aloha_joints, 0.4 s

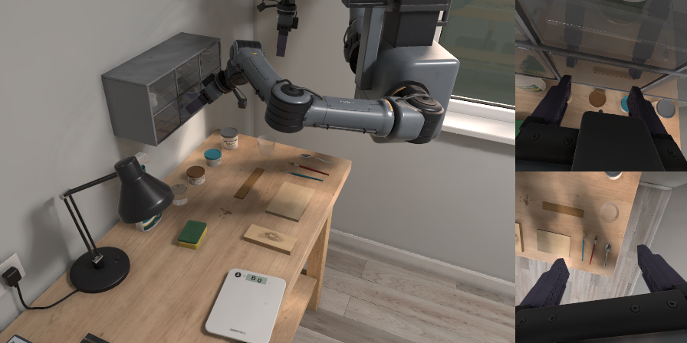R joints 14 127 22 133 -74 49 -24, 310 -330 1318, 12 9 -99, -14 -98 -11, 94. L joints 99 9 -86 89 -63 -27 134, 606 -116 1223, 65 -36 -67, -49 -87 0, 79. Torso joints 577. Base. Camera 526 1180 1872, -7 -81 -58, -100 9 0
[1.733, 0.165, -1.504, 1.550, -1.100, -0.472, 2.346, 0.84, 0.250, 2.224, 0.381, 2.325, -1.297, 0.856, -0.427, 1.00, 0.577, 0.000, 0.000, 0.000]

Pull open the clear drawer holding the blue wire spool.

[1.750, 0.209, -1.507, 1.668, -1.139, -0.487, 2.432, 0.73, 0.251, 2.226, 0.381, 2.324, -1.298, 0.858, -0.429, 1.00, 0.576, 0.000, 0.000, 0.000]
